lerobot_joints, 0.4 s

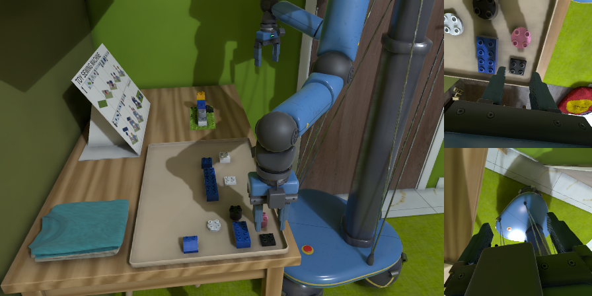R joints 12 -15 127 0 -112 27, 326 -266 158, 0 1 -100, -63 -78 0, 94. L joints 70 8 84 0 -92 37, 222 601 58, 0 1 -100, -95 -30 -1, 41. Torso joints 748. Base. Camera 194 1153 574, 20 -84 -51, -98 -22 -2
{"right_j1.pos": 11.9, "right_j2.pos": -14.7, "right_j3.pos": 126.7, "right_j4.pos": 0.3, "right_j5.pos": -112.3, "right_j6.pos": 27.2, "right_grip.pos": 100, "left_j1.pos": 69.9, "left_j2.pos": 8.4, "left_j3.pos": 84.3, "left_j4.pos": 0.1, "left_j5.pos": -92.4, "left_j6.pos": 37.4, "left_grip.pos": 44, "t1.pos": 747.5, "forward.pos": 0.0, "left.pos": 0.0, "turn_left.pos": 0.0}

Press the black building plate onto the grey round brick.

{"right_j1.pos": 11.9, "right_j2.pos": -14.7, "right_j3.pos": 126.7, "right_j4.pos": 0.3, "right_j5.pos": -112.3, "right_j6.pos": 27.2, "right_grip.pos": 100, "left_j1.pos": 69.8, "left_j2.pos": 9.5, "left_j3.pos": 76.8, "left_j4.pos": 0.1, "left_j5.pos": -86.0, "left_j6.pos": 38.0, "left_grip.pos": 44, "t1.pos": 747.6, "forward.pos": 0.0, "left.pos": 0.0, "turn_left.pos": 0.0}
